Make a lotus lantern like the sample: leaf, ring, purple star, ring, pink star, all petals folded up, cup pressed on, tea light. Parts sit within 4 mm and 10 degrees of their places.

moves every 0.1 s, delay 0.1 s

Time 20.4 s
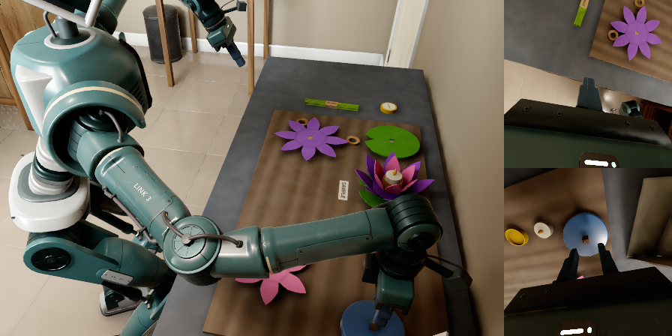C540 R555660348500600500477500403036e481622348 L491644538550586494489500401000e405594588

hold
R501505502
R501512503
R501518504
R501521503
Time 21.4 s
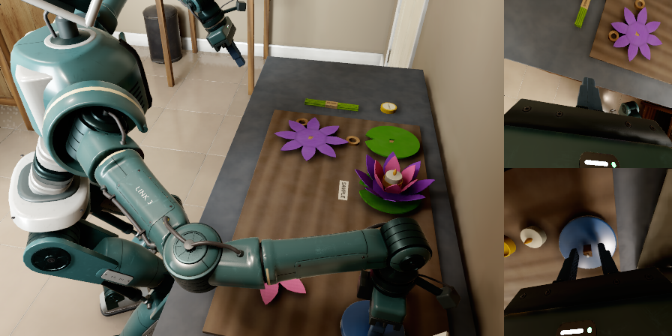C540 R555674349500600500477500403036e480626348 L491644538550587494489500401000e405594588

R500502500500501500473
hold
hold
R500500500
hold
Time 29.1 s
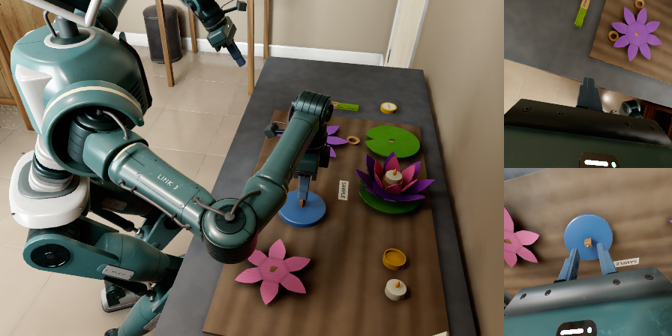C540 R529664425500600500518500598034e490627362 L492644538550586494487500401000e407594591

B507522472
B508526466
B509529462
B510532458
B511535454
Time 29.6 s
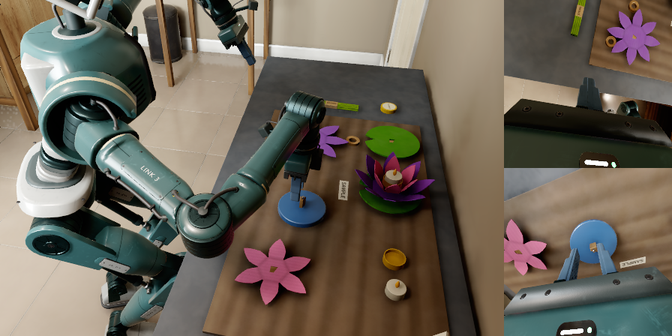C540 R524664423500600500530500595034e477627366 L501644540549587488476500403000e424594603

B511536452
B511538450
B512538450
B512537450
B512536451
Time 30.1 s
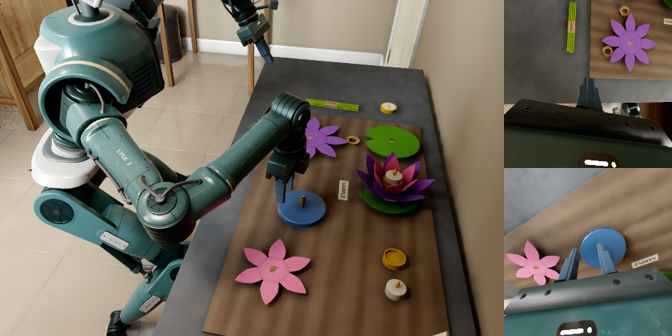C540 R517664422500600500546500589034e460627374 L515644541546587479459500409000e451594617

B511535454
B510533457
B509530461
B508527464
B507523470
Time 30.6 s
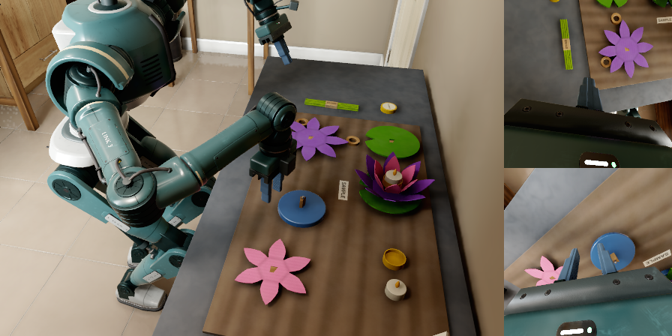C540 R510664422500600500560500580034e447627383 L527644540542587472445500417000e475594624

B505518476
B503513483
B502508489
hold
hold
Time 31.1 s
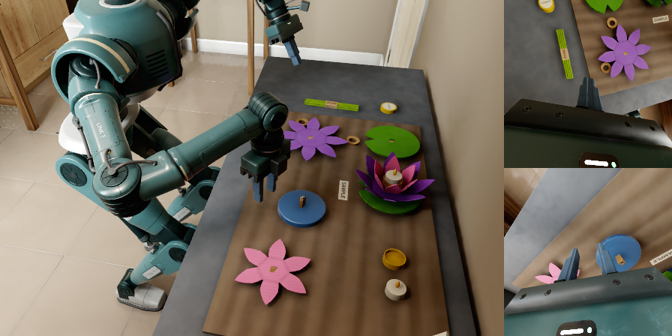C540 R507664422500600500565500576034e443627387 L532644539540587469439500421000e485594626

hold
hold
hold
R503493502 L507501497500499499500
R507487504500501500466e509491502 L517503492499499498500
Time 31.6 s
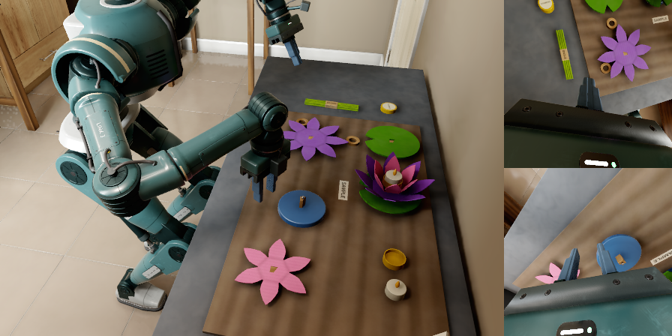C540 R508663422500600500565500576034e443627387 L533644538540586470440500420000e485594625

R514486507499508498500e512486503 L531507486498498497500
R519490510498516496500e513487504 L543509481497497495500
R522494512497523493500 L549509478496496494500
R523497512497528491500 L551510477496496494500
R525498513498531490500 L552509476496496494500
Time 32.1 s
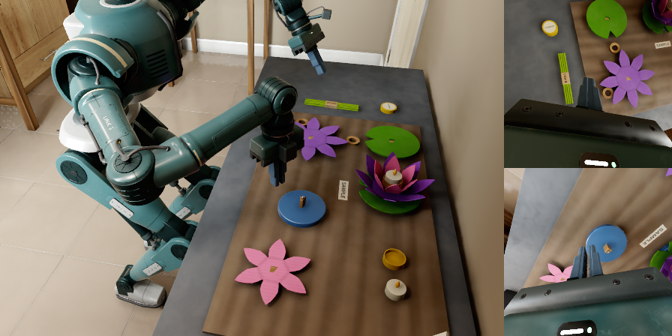C540 R517658428509600496585495552000e451622390 L555649529549581468444501417000e496594614

R528498514499531490500 L553509476496496493500e522506467
R530499515500531489500 L552510477496496493500e520506466
R531499516501531488500 L552510477496495494500e519509464
R531500517502531488500 L552509476496496494500e517513464
R531500517503531487500 L552509477495496493500e517516460
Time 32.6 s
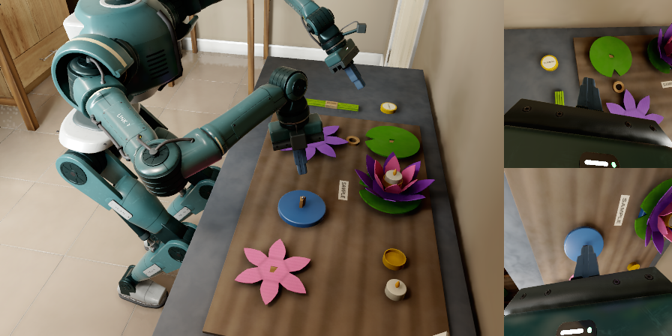C540 R532658436524597489597476499000e461624398 L582654518559574467451501413000e507599596

R531500517504531486500 L552511477495496493500e514519459
R531500517505530486500 L550513478495496493500e512522457
R532499517506530486500 L542519481496497494500
R532499517506530485500 L531525487498498496500
R531498516507529485500 L517525493499499498500
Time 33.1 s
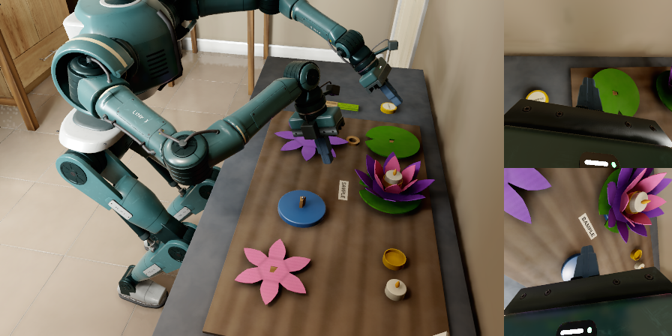C540 R549657446538590481573458446000e471627409 L605663508568565466455500410000e513611576

R531499516508528484500 L506520497
R531498517510528483500 L501511500
R531499517510527483500
R531499517511526483500
R531499517512526483500 L500500500
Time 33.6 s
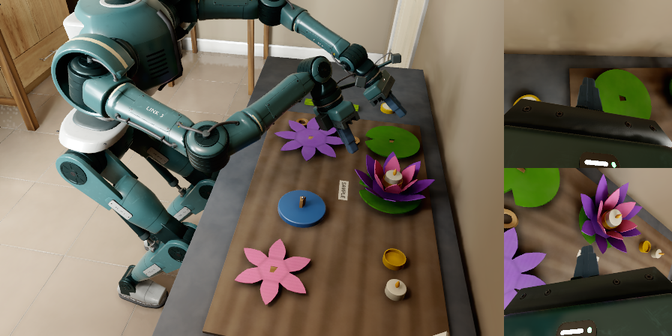C540 R565657455552581475525457413000e479630423 L607669508569564466456500410000e513614573

R530498517512525482500
R529499516513524482500e512494523
R527500515514524481500e511485518
R525501512514523481500e510482516
R522503511515521482500e508487516
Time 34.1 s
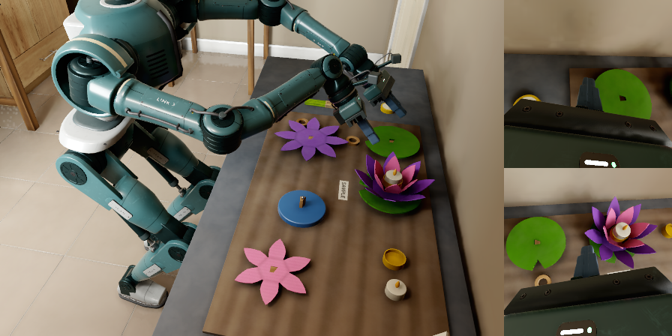C540 R579657463564570469474481405000e485626435 L607669507569564466456500410000e513614573

R520507510514519483500e507488517
R517517510509512489500e506495520
R515526509e505503523
R509527505e502507516
R503522502e500505507
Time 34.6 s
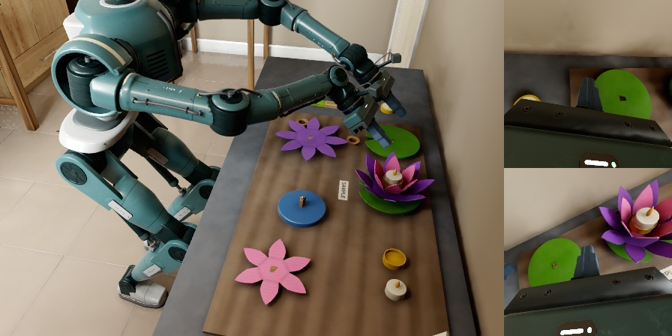C540 R588666468569564466456500410000e487625445 L607669508569564466456500410000e513614573

R500512500e499502501
Re500499500
hold
hold
hold
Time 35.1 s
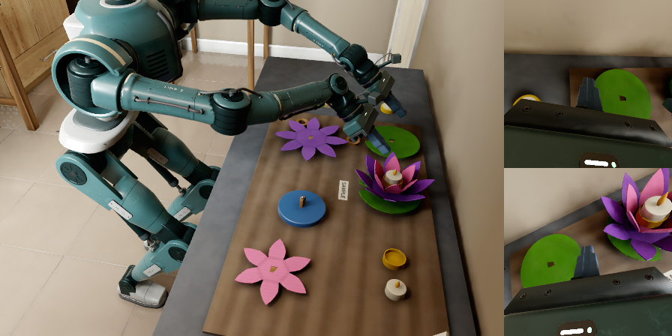C540 R588669468569564466456500410000e487625446 L607669507569564466456500410000e513614573

hold
R502503501 L500505500
R505507501 L500511499
R505513502 L500517499
R503515500 L500519499
R501513501 L499516499
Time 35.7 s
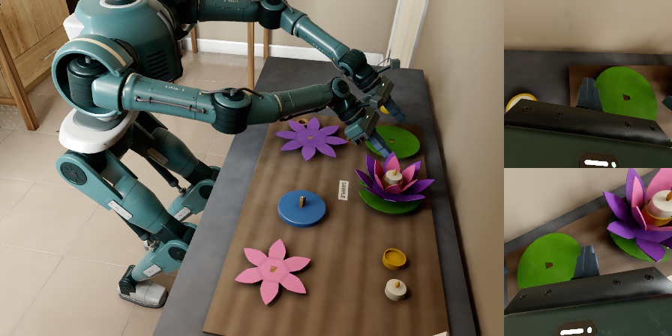C540 R589673469569564466456500410000e487627449 L607675507569564466456500410000e513618572

R501509500 L499510499
R502504503 L498505497
R503501506 L497502494
R504500508 L496500493
R504500508 L496500492
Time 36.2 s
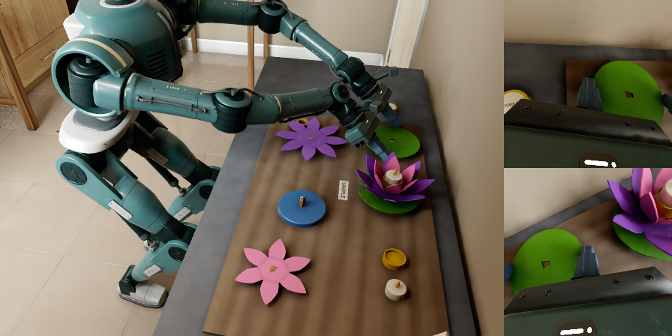C540 R590676470568564466456499410000e487628453 L606677506569564467457500410000e513619570

hold
R502499508 L496499491
R502493508 L495493491
R502483508 L495484491
R500469507 L493470490e502480503
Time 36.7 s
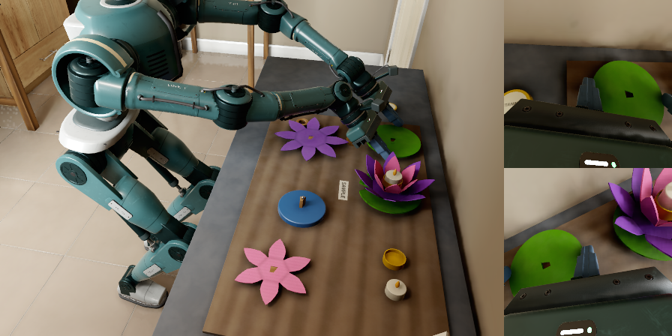C540 R591673470568564464455498411000e488627454 L606675506570564468458501409000e513618571

R497459505 L490460488
R489457498 L483457481
R481462491 L475463474
R474473483 L468473466
R469483478 L462484462
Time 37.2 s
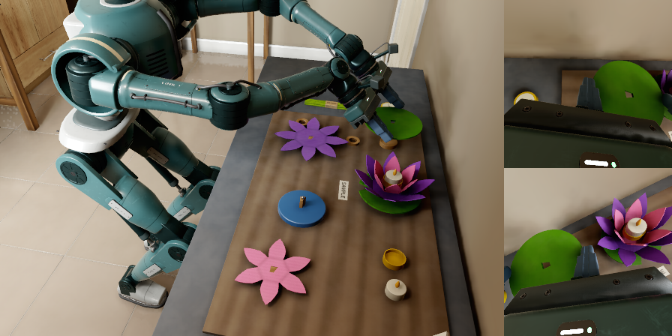C540 R583655463568564464455499411000e486618437 L599656499570564469458502409000e513605573

R465492475 L459493458
R464496474 L458497458
R464499475 L457499458e498492483
R464499475 L457499459
R464499474 L457499458
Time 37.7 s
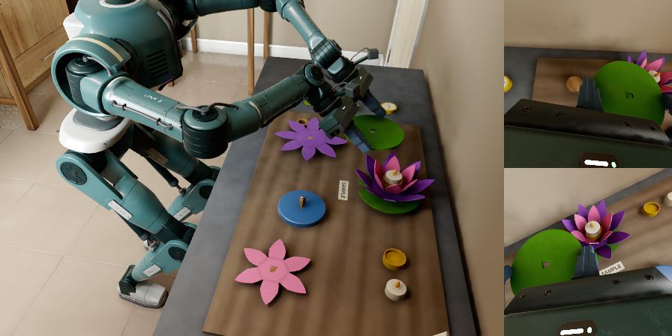C540 R565653446568564464455499411000e475618412 L581655482570564469458502409000e512601566

R464499474 L457500459
R464500475 L457500459
R464499475 L456500459
R465499474 L456500459e494498470
R465499474 L457500459e492497469
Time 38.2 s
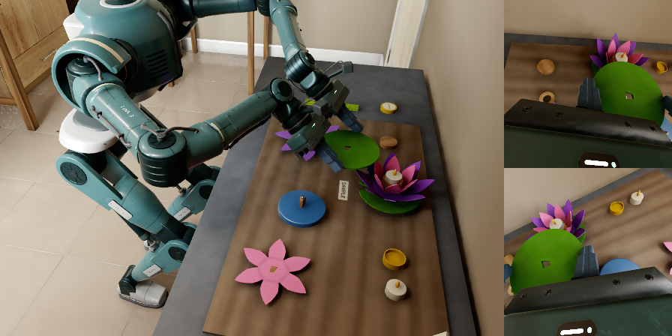C540 R546653428568564464454499411000e457618394 L562655464570564469458502409000e511601553

R465499475 L457500459e490498468
R465501475 L457501460
R466505476e455497482 L457506461
R468512478 L459513462
R475523484 L466524469
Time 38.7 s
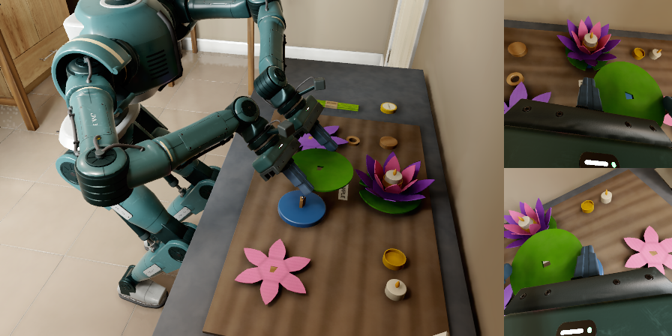C540 R528655411568564464454499411000e433617382 L545657447570564469458502409000e506602537

R483532492 L475532476
R493530500 L484531485
R499522505 L489522490
R502511507502498499500 L492511493
R502503508 L493504493
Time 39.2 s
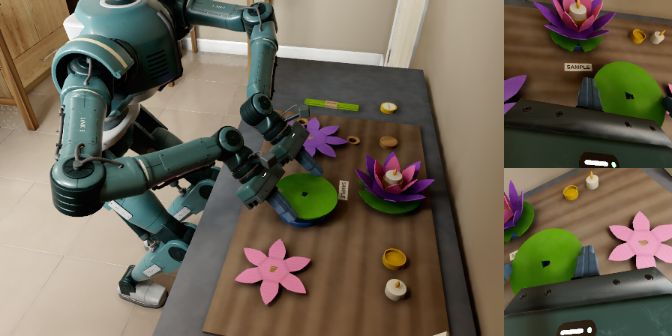C540 R523668407568564464454498411000e427620381 L539669443570564469458502409000e504609531

hold
hold
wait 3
R501495506 L491496491
R499493505 L489494490
R499496505 L489497490
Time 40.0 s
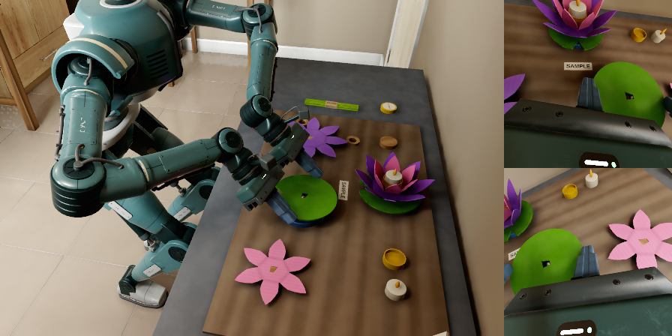C540 R523667406568564464454498411000e426620381 L539669442570564469458502409000e503609531

R501501507 L491502492
L493503493
hold
hold
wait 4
R503501509 L493501494
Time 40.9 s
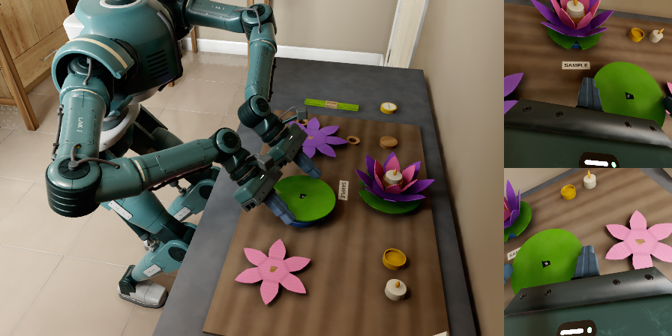C540 R522668406568564464454498411000e425620381 L538669442570564469458502409000e503610530

R503503509 L493503494
R503505509 L493506494
R503506508 L493508493
R502510508 L493511493
R502512508 L493513493
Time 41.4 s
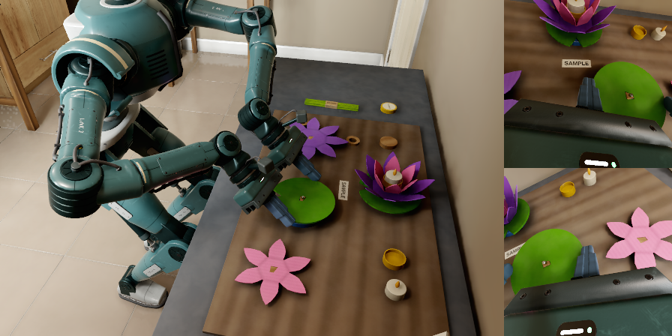C540 R522671406568564464454499411000e426621381 L538673442570564469458502409000e503612530

R503510508 L493511493
R503507508 L493507493
L493503493
hold
hold
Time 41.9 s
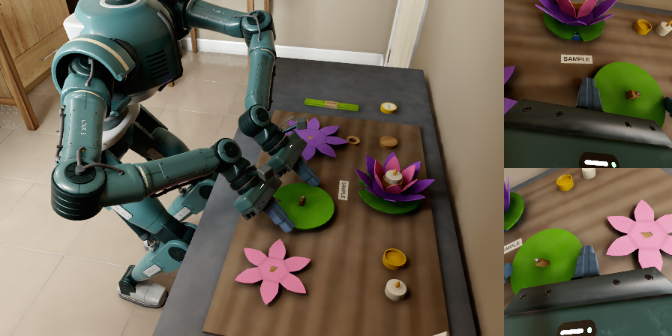C540 R522674406568564464454499411000e426622381 L539676442570564469458502409000e503614529

hold
R500499503 L495500498
R498498499 L498499503e505494507
R496492496 L500492505
R497485497501499500540 L502484509
R505478507500499501540 L502479520500501501500
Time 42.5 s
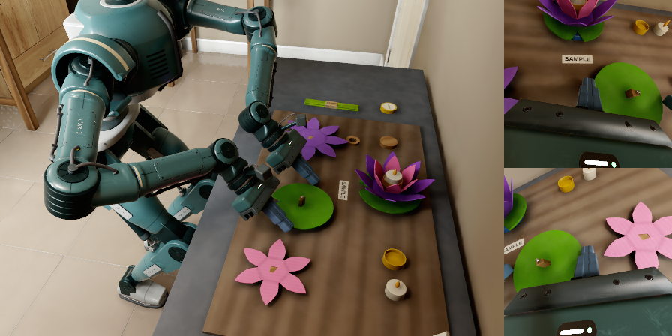C540 R521671405569564466456500410000e423621380 L538673444569564466456500410000e504610533

R514475521500496501540e518493502 L500477533501502503500
R523481536501491502540e531495506 L500479545503502504500
R529489545501487504534e539496509 L499482552504503505500
R532495550500486504500 L498485556504503505500
R533497551500486503500 L498486557504503506500
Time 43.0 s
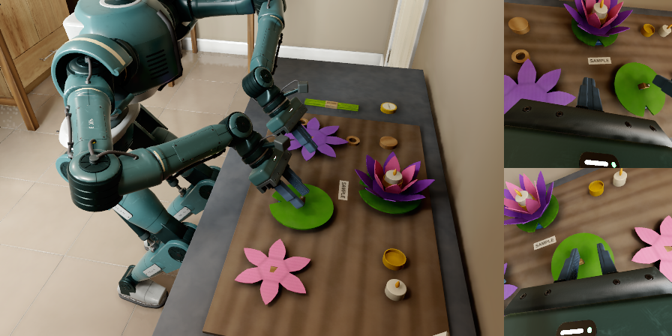C540 R532663424570568478471499404043e439619384 L537663467563570466452501412000e511599556

R532498551501487502500 L498486557504503506500e501480556
R532497550501487502500 L498486557504503505500e497482558
R532497551501486502500 L498487558504503505500e492484559
R533498551501486501500 L498487558504503506500e488488559
R532499551501487501500 L498487557504503506500e483490559
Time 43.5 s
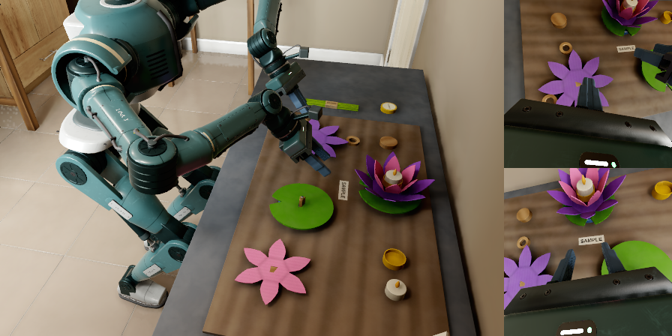C540 R549662451571571496495499400050e460619397 L535655496554578467447501415000e508591587

R532497551500487501500 L498486557504503505500e478492559
R532497551500486500500 L498486557504503505500e474497558
R532497550501486500500 L498486557504503505500e470500556
R531499550501485500500 L498487556503503506500
R530501550501485499500 L498488553503503505500
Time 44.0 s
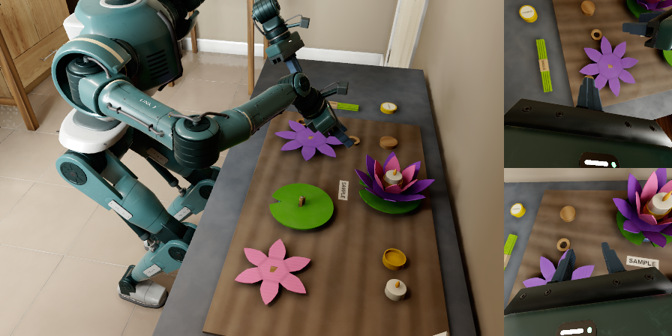C540 R565661478568572514520499402050e476619415 L533648526544584469442500419000e493590616

R526509543501488499500e520503534 L499490541503503504500
R521517533501492499500 L499493527502502503500
R512521517 L500496513
R503521506
R500513499
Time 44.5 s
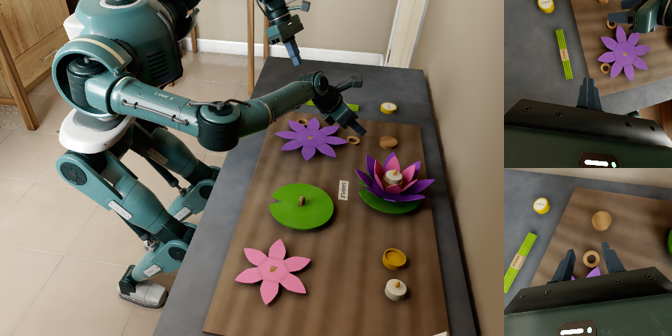C540 R573668493567571523533500405050e483623428 L532644538540586469439500420000e484593626

hold
hold
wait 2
R499504500
R499509500
R499515500
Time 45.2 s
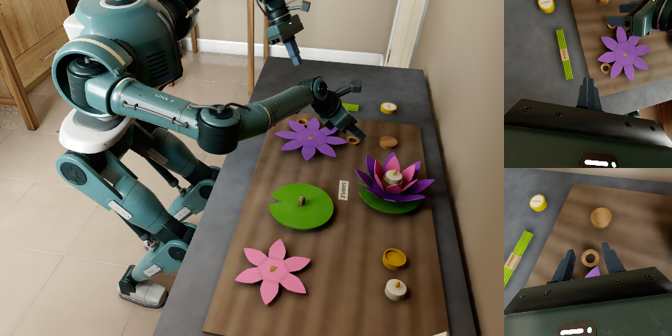C540 R573671493567571523532500405050e482625427 L532644538540587470440500420000e484593626

R499516500
R499514500
R500509500
R500505500
hold
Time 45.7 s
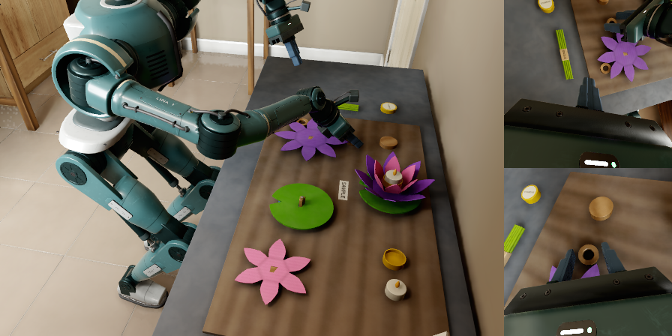C540 R572677493567571523532500405050e482628428 L532644538540587470440500420000e484593626

hold
R500500500500500500482
hold
hold
hold
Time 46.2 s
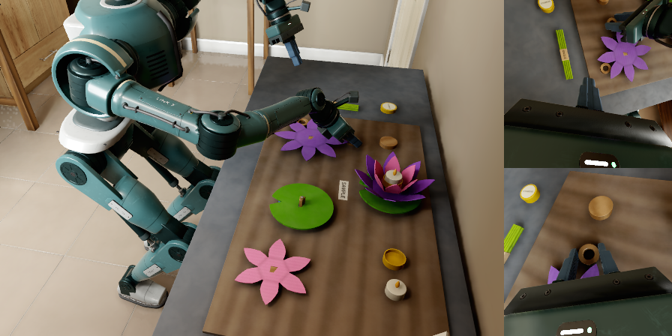C540 R572677493567570523532500405037e482628428 L532644538540587470440500420000e484593626

hold
R503500502500500500493
R505500504500500500504
hold
R501498501
R500492500
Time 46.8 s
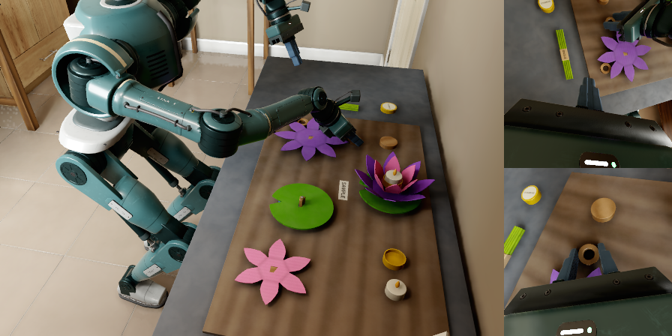C540 R574677494567571523532500405037e483628430 L532644538540587470440500420000e484593626

R500485500
R500479500
R498477497
R490477485500501500500
R481481470500503501500
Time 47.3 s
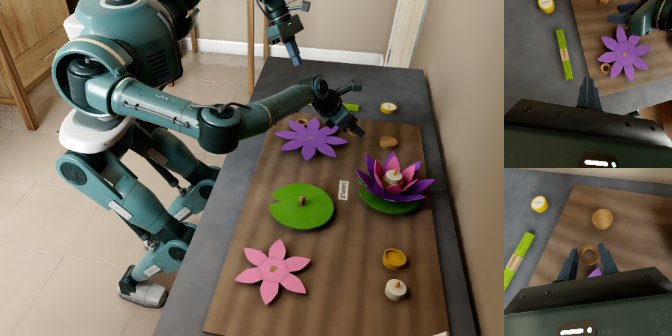C540 R572667492567570522532500405037e482623426 L532644538540587470440500420000e484593626

R473487458500505501500e478490459 L500500500
R469492454500505501500e472491456
R468494451500505500500
R468494451500506500500
R468494452500506501500
